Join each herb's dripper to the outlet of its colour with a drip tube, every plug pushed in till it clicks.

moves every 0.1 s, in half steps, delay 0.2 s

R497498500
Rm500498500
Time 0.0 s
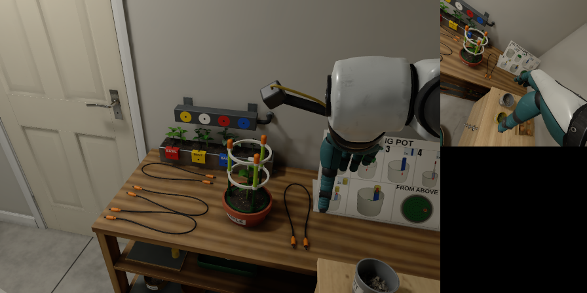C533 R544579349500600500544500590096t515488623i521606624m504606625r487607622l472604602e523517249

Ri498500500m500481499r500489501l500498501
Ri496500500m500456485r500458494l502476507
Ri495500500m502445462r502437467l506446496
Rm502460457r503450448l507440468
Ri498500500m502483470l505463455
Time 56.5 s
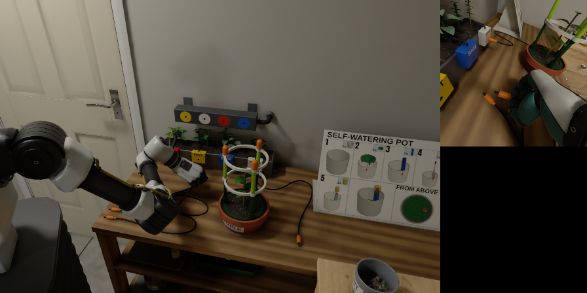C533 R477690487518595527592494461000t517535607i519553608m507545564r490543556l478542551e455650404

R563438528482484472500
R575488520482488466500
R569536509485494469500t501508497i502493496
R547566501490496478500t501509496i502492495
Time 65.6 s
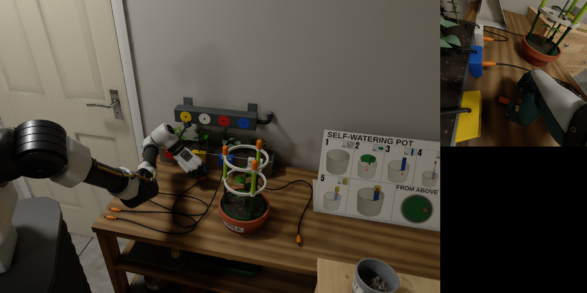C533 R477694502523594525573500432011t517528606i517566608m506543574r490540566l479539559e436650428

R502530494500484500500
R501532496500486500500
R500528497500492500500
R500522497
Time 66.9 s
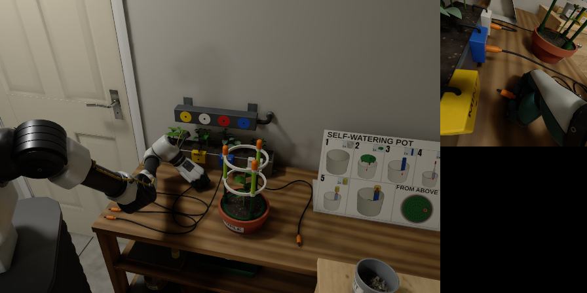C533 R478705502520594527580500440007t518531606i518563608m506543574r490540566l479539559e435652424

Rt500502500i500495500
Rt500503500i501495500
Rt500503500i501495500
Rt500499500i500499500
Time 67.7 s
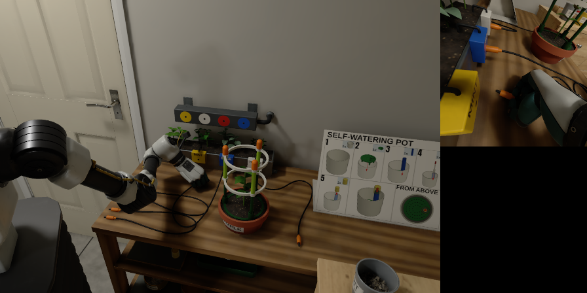C533 R478705502520594527580500440000t518534606i519555608m506543574r490540566l479539559e435652424

Rt500502499i500498499m500500497r500500497l501500497
Rm500500497r500500497
Rm500500497r500501498l500501498
Rm500501498
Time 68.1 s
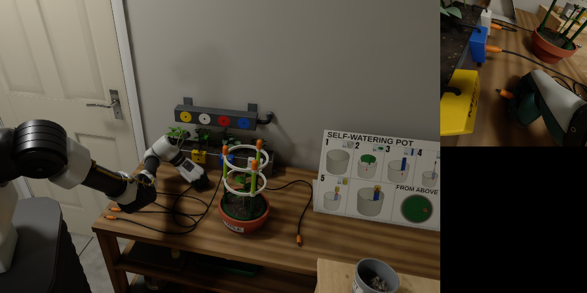C533 R478705502520594527580500440000t518535606i519554607m506543570r490540562l479539556e435652424

Rt501504499i501496499r500501499
R498482499t501505498i501495498m500501498r500501498l500501499
R500466497m500500497l500501498
R504448493498498499500t501506497i501495497m500500497r500501498
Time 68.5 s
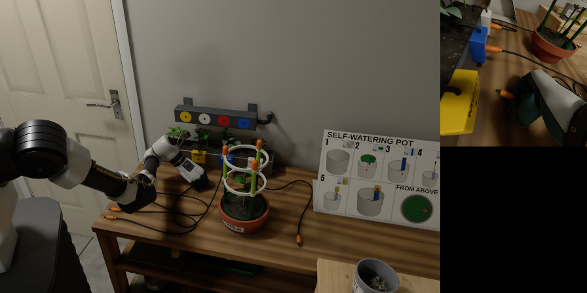C533 R478705502520594527580500440000t518535606i519554608m506544567r490541560l479540554e435652424

R510438488494494498500r499501498l500501498
R518424489491490498500m500501499
R526414491490486497500
R531406498490480494500t500506498m500501499r500501499
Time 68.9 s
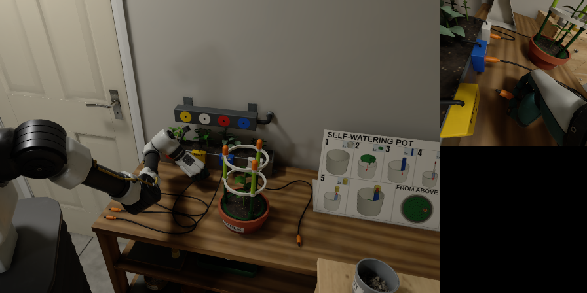C533 R479696501521594526581498442000t518535606i519553608m506544564r490542558l479541552e440651423

R536408504491478492500
R536416510491480495500
R536428513490482497500
R532444515491486498500
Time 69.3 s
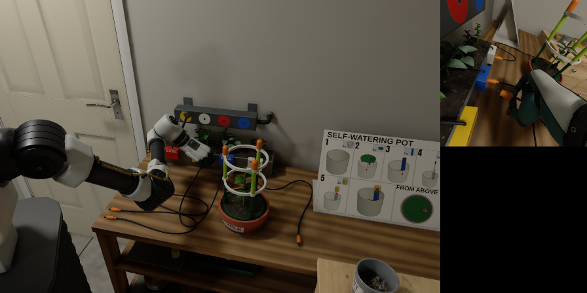C533 R485678500521595522588491453000t518536606i519553608m506545563r490543556l478542551e450645421

R526458512493492499500
R513476506
R503490500
hold
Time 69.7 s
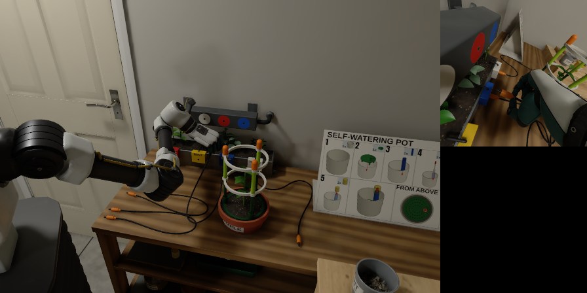C533 R493666503520596518592487463000t518536606i519553608m506546563r490543556l478542551e456638424

hold
B498498501
B492494502
B484488505
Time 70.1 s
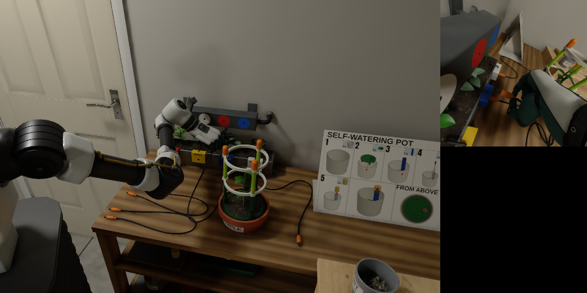C533 R493665503521596517592487464000t518536606i519553608m506546563r490543556l478542551e456638424

B477483507
B472479508
B472479507
B476482506
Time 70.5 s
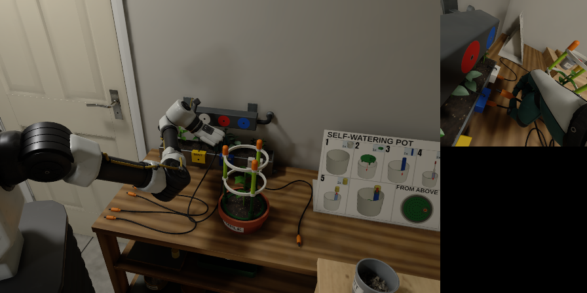C533 R499665500520596517593487465000t518536606i519553608m506546563r490543556l478542551e462637421

R493494502500498500500 B483487505
R489494504 B491493503
hold
hold
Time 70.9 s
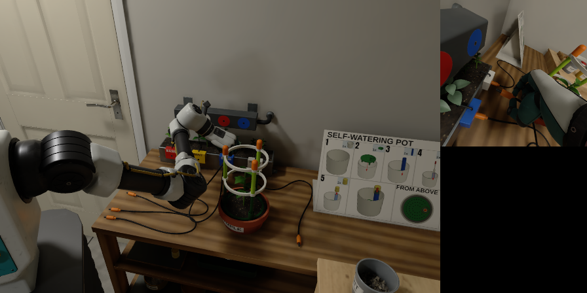C533 R508665495519596518594488467000t518536606i519554608m506546563r490543556l478542551e472637416

hold
hold
hold
hold
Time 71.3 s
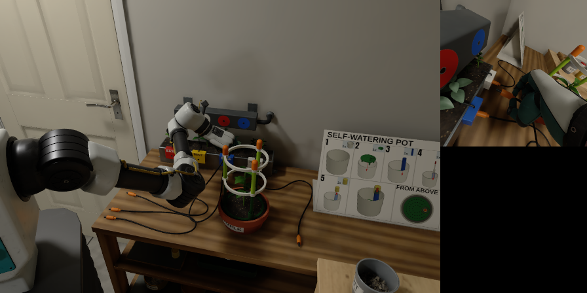C533 R506665496520596518594487468000t518536606i519554608m506546563r490543556l478542551e472637416

hold
hold
R504484501498498499500
R515470505498496496500
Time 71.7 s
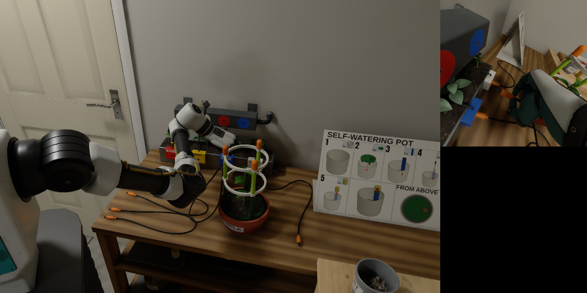C533 R507665496519596518594487467000t518536606i519554608m506546563r490543556l478542551e473637416

R522456508497492495500
R525450511497492495500
R528448511498492493500
R526450509498492493500
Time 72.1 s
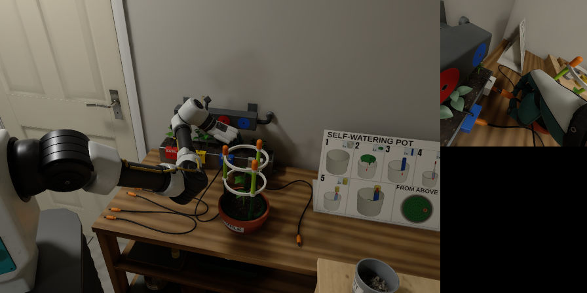C533 R510659498521596517595484472000t518536606i519554608m506546563r490543556l478542551e474635417

R520456507500492494500
R516464506500494494500
R509478502500496497500
hold
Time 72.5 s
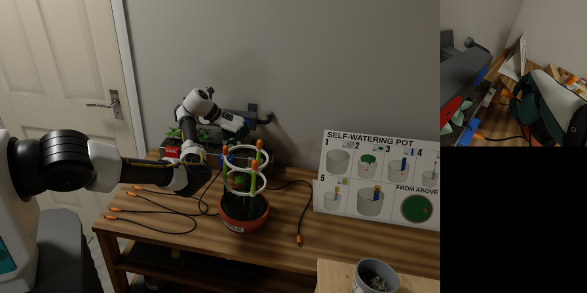C533 R516649500524595517595480477000t518536606i519554608m506546563r490543556l478542551e477630419

hold
hold
hold
hold
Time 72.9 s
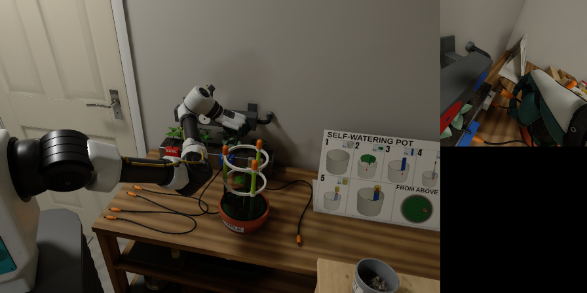C533 R517648500525595517595479478000t518536606i519554608m506546563r490543556l478542551e477629419

R502496507497502500500
R504498514494504500500
R506498518493506502500
R504498520492506501500
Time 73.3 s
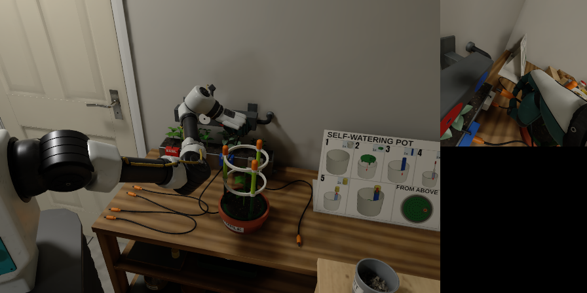C533 R518648501525596516595479477000t518536606i519554608m506546563r490543556l478542551e476630420

R506498518492506501500
R504500517493504502500
R504498511494504500500
R502496510
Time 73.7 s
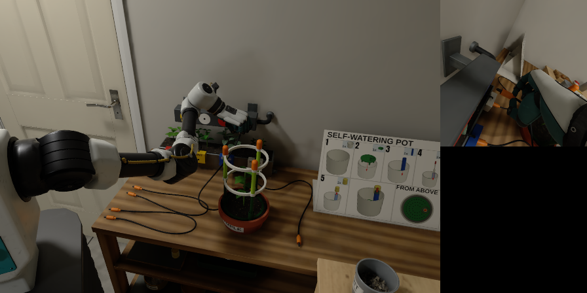C533 R519649506524597509594479475000t518536606i519554608m506546563r490543556l478542551e466629430

R500496506498502499500
R500496506
R500496506500500500500
R499496504
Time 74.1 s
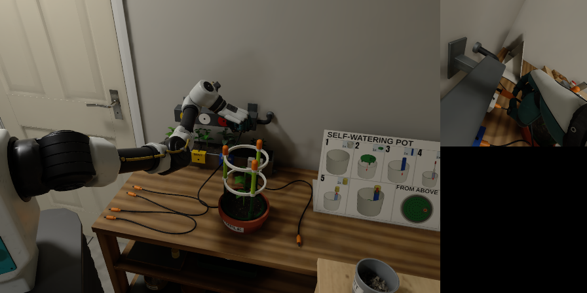C533 R520649508524597506594478473000t518536606i519554608m506546563r490543556l478542551e461626436

R499494504
R498492506t501507497i501493497
R496490507t502508496i501492496
R497490510t502509496i501491495
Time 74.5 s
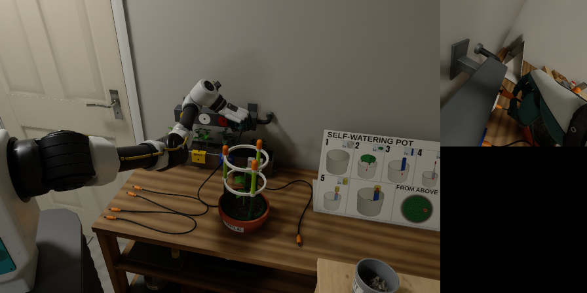C533 R520649509524597506594478473000t516536606i519554608m506546563r490543556l478542551e459624438

R497492510t503510495i502490494
Rt503511494i502489493
Rt504512494i503488493
hold
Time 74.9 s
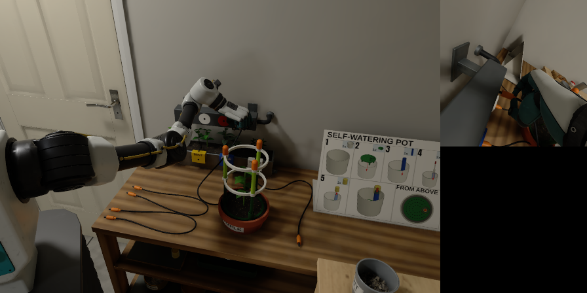C533 R520647510524597506594478473000t515536606i519554608m506545563r490543556l478542551e458623439

hold
R499502502
R498506496
R499504492
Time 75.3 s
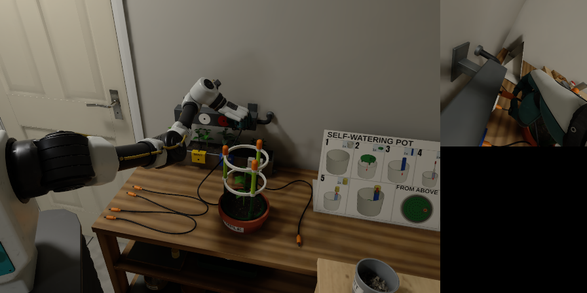C533 R520647510524597506594478473000t515537606i519554608m506545563r490543556l478542551e458623439

R495500488
R495496485
R495494485t502508496i502491495r500501499
Rt502505498i501494497
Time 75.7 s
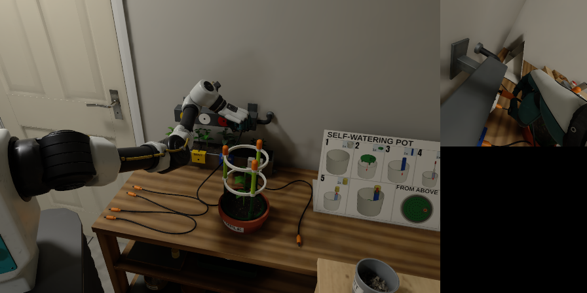C533 R520649509524597506594478474000t516537606i519553608m506545563r490543556l478542551e460625436

hold
hold
hold
hold
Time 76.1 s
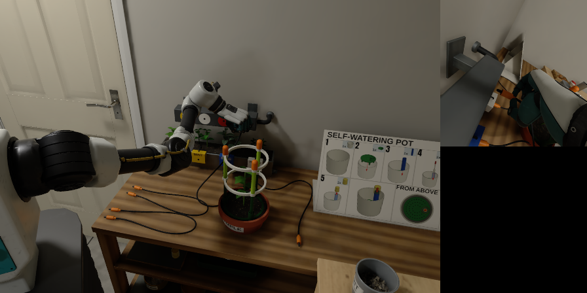C533 R519649507524597506594478474000t516536606i519553608m506545563r490544556l478542551e462626435

hold
R498492499
R496488502
R496490505
R499494504
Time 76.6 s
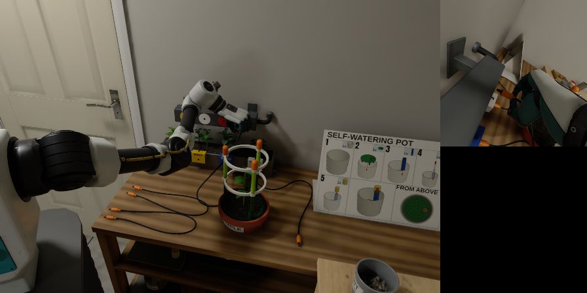C533 R519648508524597506594479474000t516536606i519553608m506545563r490544556l478542551e461626435

R499496504
R499496504
R499494504
R499494504
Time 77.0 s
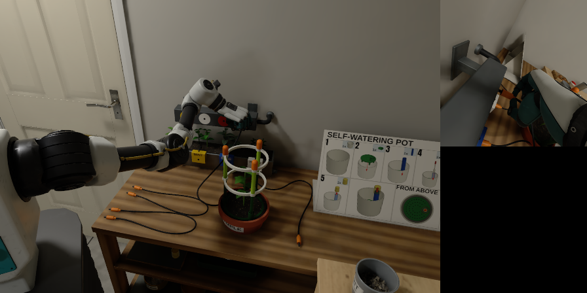C533 R519648509524597506594479474000t516536606i519553608m506545563r490544556l478542551e460625437

R498494506t502507497
R498494509t502508496i502492495
Rt502509495i502491494
R498496506t503510495i502490494
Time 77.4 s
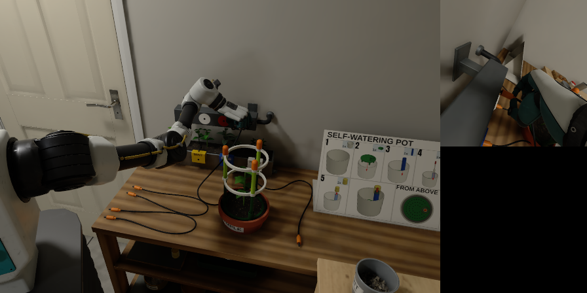C533 R520647510524597506594478473000t516536606i519554609m506545563r490544556l478542551e458623439

Rt503511494i501489493
Rt503512493i502488492
Rt503512494
Rt504515492i503485490
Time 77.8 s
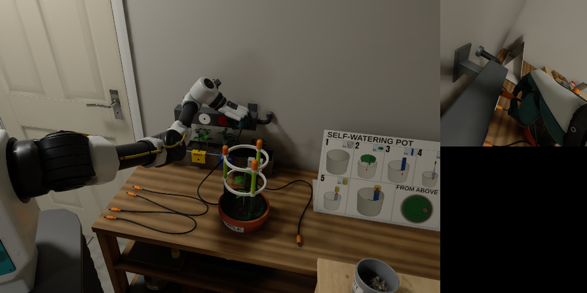C533 R520647510524597506594478473000t516537606i519553608m506545563r490544556l478542551e457622440

R497500510t504518489i504482487
R495502515t504519489
R494500516
R493498518t505518489
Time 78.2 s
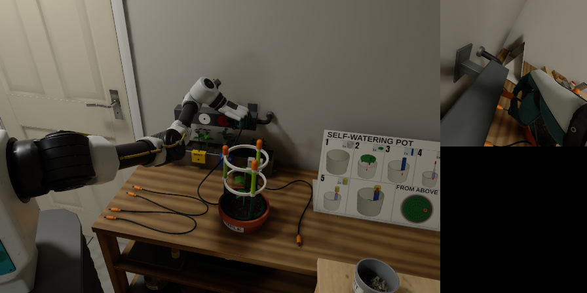C533 R520648511524597506594478473000t515538606i519553608m506545563r490544556l478542551e457622440

R491498516
hold
hold
hold
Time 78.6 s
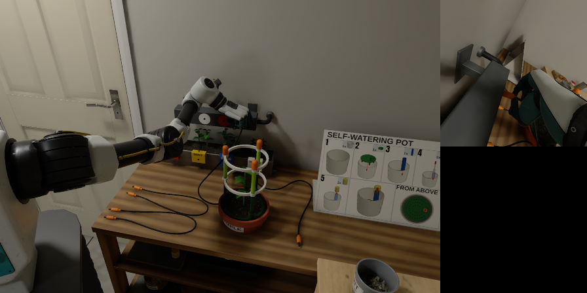C533 R520647511524597506594478473000t515538605i519554608m506545563r490544556l478542551e455620442

R493498515
R491498516
R490500521
R490502523
R491502526
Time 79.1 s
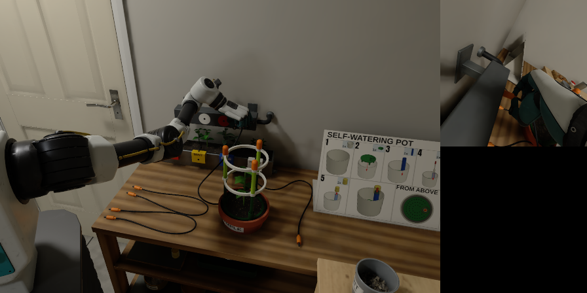C533 R520648512524597506594478472000t515538605i519554608m506545563r490544556l478542551e455620442

R490500523
hold
R492500519
R495498509
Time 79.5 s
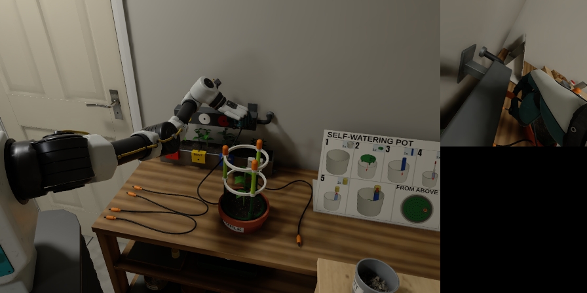C533 R520648513524597505593478472000t515539605i519555608m506545563r490544556l478542551e453617444

R496498502
R497498495
R497496492
R497496492
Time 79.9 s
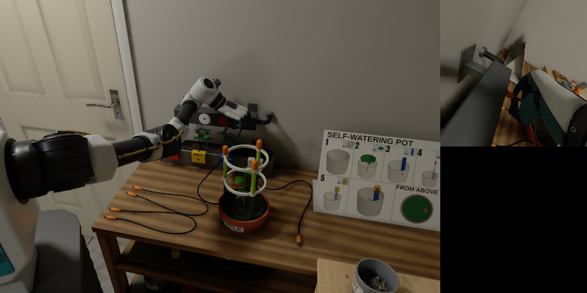C533 R520648513524597506594478473000t515539605i519554608m506545563r490544556l478542551e455619443

R497496492
R497496492
hold
hold
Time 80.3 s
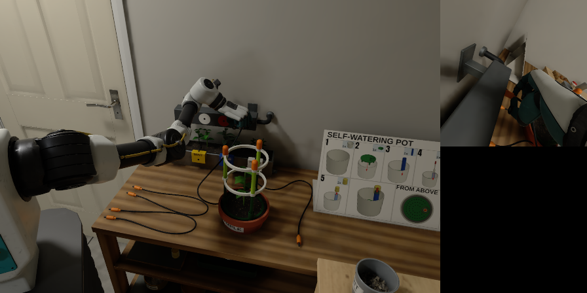C533 R520648512524597506594478474000t517538605i519554608m506545563r490544556l478542551e457622440

R498496496
R497496500
Rt502511493i502488491m500499503r500499502l500499501
Rt501499499i500501497m500499506r500498506l501498505
Rt501491502i499510499m500499510r500496507
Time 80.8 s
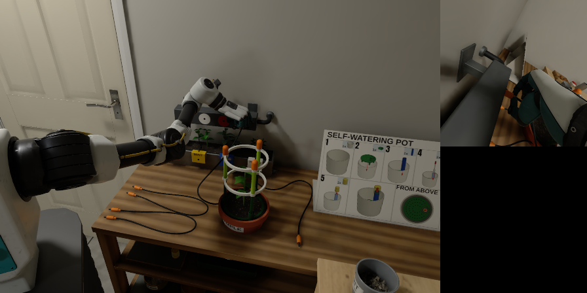C533 R520648512524597506594479473000t517538605i519554608m506545563r490544556l478542551e456621441

Rt501490502i498512500m500499508r500498507l501498506
Rt500491502i498511501m500500505r500499505l500499504
Rt500497500i499504500m500500502r500500502l500500502
Rr500500501l500500501
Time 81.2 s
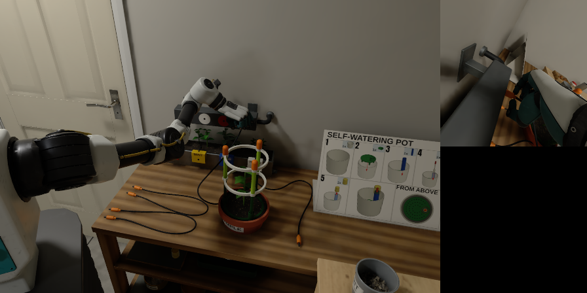C533 R520648512524597506594478474007t518531606i518562607m506544572r490540563l479539557e456621441

Ri500498500
Ri500499500
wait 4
R500494494
hold
R500496494
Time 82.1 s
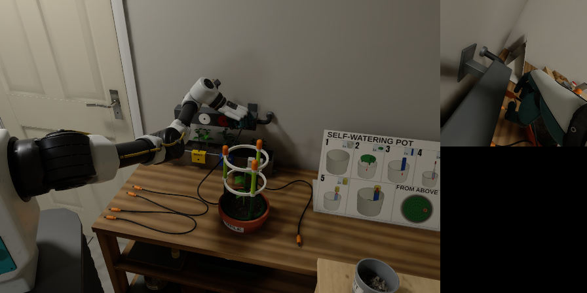C533 R520648513524597506594479474012t518528606i517566608m506544574r490540566l479539559e456621441

hold
hold
R497480492
R493464486
R480454483498494499500
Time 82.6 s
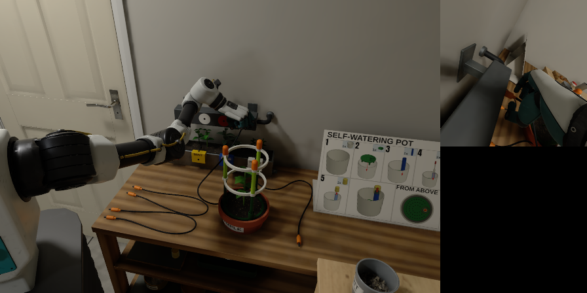C533 R520648512524597506594479474012t518528606i517566608m506544574r490540566l479539559e456621441

R463456484497488497500
R437466488495478496500
R413480491494468498500
R399502492496462502500
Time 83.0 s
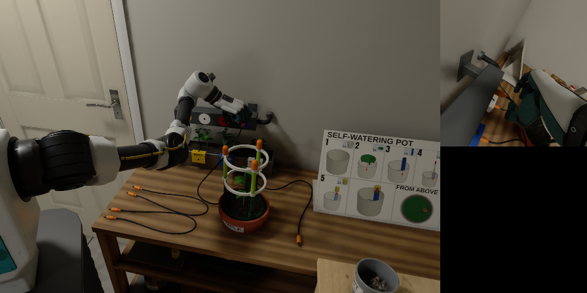C533 R514639510525597506595477480012t518528606i517566608m506544574r490540566l479539559e459624438

R396516490499460504500
R395528487498458506500
R400536485498458509500
R401542484498460509500
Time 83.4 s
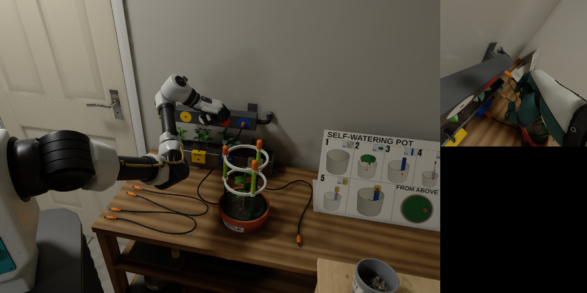C533 R493641509522597511597477508012t518528606i517566608m506544574r490540566l479539559e460634430

R403544481501460508500
R403546478502458510500
R406548475501458511500
R407550473501460511500
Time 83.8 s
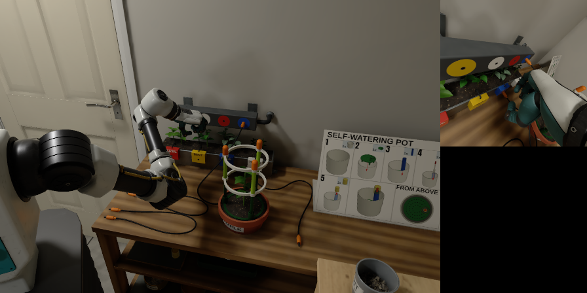C533 R472650506513598516591482537012t518528606i517566608m506544574r490540566l479539559e459644421

R408550472502460513500
R413552470504460514500
R414558468503460515500
R419562468500462516500
